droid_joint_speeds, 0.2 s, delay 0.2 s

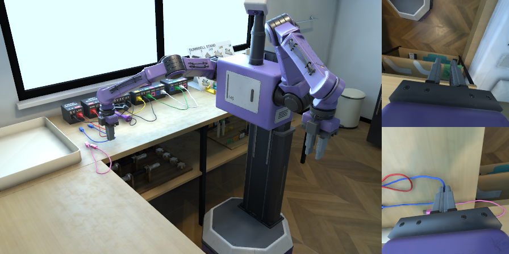R joints 108 -13 -49 73 80 -74 -29, 582 -402 43, 0 0 -100, -7 100 0, 3. L joints 160 -14 -57 114 49 -81 -42, 330 486 276, 0 0 -100, 0 100 0, 24. Torso joints 683. Base. Camera 1181 923 801, -57 -69 -45, -77 64 0

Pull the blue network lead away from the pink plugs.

[0.75, -0.01, 0.54, 0.24, -0.69, -0.03, 0.45, 1.00, -0.01, 0.01, 0.00, 0.00, 0.00, 0.02, -0.01, 0.75, 0.004, 0.000, 0.000, 0.00]
